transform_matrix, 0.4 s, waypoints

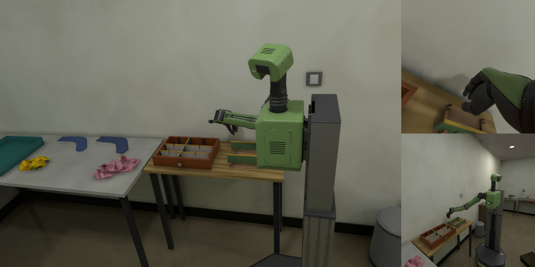R 383 -612 126, -19 -15 -97, -17 -97 18, 14, tips 15 33 124, 23 62 126, 7 61 126, -10 40 66. Base. Camera -47 1046 1068, 33 -82 -48, -94 -30 -12
matrix: 0.968 -0.165 -0.189 0.383 -0.195 -0.969 -0.150 -0.612 -0.158 0.182 -0.971 0.126; gripper: 0.014; thumb: 0.015 0.033 0.124; index: 0.023 0.062 0.126; middle: 0.007 0.061 0.126; ring: -0.010 0.040 0.066
base: 0.000 0.000 0.000

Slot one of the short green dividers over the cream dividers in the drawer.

matrix: 0.843 0.108 -0.527 0.287 0.014 -0.984 -0.180 -0.577 -0.537 0.144 -0.831 0.099; thumb: 0.015 0.032 0.124; index: 0.023 0.063 0.126
